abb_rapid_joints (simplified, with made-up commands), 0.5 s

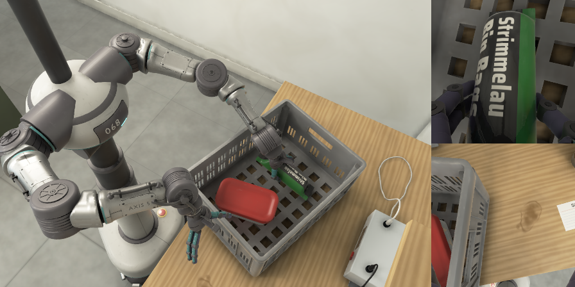R joints 112 22 71 77 -93 -71 153, 476 -107 221, 47 -6 -88, -13 -99 0, 83, tips 0 -64 87, 8 63 88, -8 63 88. L joints 86 22 71 45 -99 -56 112, 524 220 60, 39 17 -90, -13 -96 -23, 43, tips 0 29 96, 8 -26 97, -8 -26 97. Torso joints 421. Camera 613 -323 1016, -28 46 -84, 85 53 1
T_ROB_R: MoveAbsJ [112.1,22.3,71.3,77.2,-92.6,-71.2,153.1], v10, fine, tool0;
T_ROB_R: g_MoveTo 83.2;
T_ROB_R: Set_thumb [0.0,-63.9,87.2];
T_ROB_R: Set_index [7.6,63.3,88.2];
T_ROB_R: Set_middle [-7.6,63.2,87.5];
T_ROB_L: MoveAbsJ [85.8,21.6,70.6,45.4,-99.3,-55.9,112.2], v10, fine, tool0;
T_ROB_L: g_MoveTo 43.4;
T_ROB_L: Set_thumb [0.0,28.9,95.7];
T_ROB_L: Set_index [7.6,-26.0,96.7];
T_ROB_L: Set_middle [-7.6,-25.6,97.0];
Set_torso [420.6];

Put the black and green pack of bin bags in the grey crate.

T_ROB_R: MoveAbsJ [112.1,22.4,71.3,77.2,-92.6,-71.2,153.1], v10, fine, tool0;
T_ROB_R: Set_index [7.6,62.7,87.5];
T_ROB_R: Set_middle [-7.6,63.8,86.9];
T_ROB_L: MoveAbsJ [82.7,17.7,70.9,37.1,-96.7,-55.5,107.3], v80, fine, tool0;
T_ROB_L: g_MoveTo 30.9;
T_ROB_L: Set_thumb [0.0,30.0,95.7];
T_ROB_L: Set_index [7.6,-26.2,97.6];
T_ROB_L: Set_middle [-7.6,-25.8,96.4];
